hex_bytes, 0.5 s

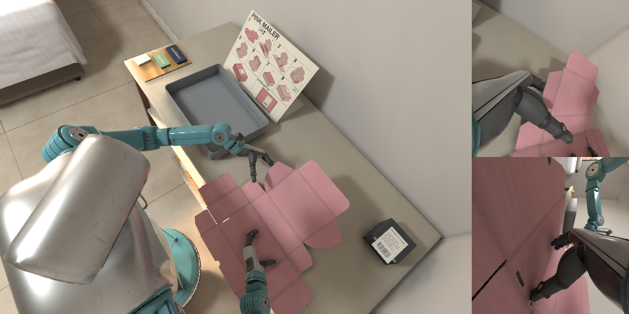R 184 954 121, 63 63 46, -55 -5 83, 96, tips 13 -12 122, 21 106 124, 4 106 126. L 185 852 361, 39 24 -89, -80 -40 -46, 96, tips 15 12 123, 20 -98 126, 4 -106 126. Base. Camera 1767, 8 89 45, 100 -9 0

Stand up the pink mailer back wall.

80080080080080080000080C8007FC80D7F37FF800800800837A7281F5AF626B4F000800800800800800800800800800800800800
